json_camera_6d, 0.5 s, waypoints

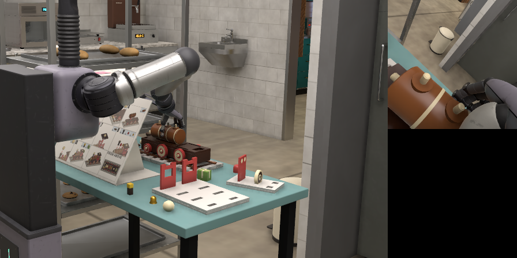R -94 14 2222, -20 92 33, 70 -10 71, 50, tips 13 9 105, 18 71 105, 3 71 105, -11 71 102. Base. Camera 615, 2 -97 -22
{"arm": {"position": [-0.094, 0.014, 2.222], "rotation": [-0.688, -0.374, 0.622, 0.697, -0.105, 0.709], "gripper": 0.050, "thumb": [0.013, 0.009, 0.105], "index": [0.018, 0.071, 0.105], "middle": [0.003, 0.071, 0.105], "ring": [-0.011, 0.071, 0.102]}, "base": [0.000, 0.000, 0.000]}

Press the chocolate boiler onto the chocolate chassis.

{"arm": {"position": [-0.094, 0.017, 2.223], "rotation": [-0.694, -0.369, 0.619, 0.691, -0.098, 0.716], "gripper": 0.035, "thumb": [0.013, 0.025, 0.103], "index": [0.017, 0.062, 0.104], "middle": [0.004, 0.066, 0.104], "ring": [-0.010, 0.068, 0.102]}, "base": [0.000, 0.000, 0.000]}
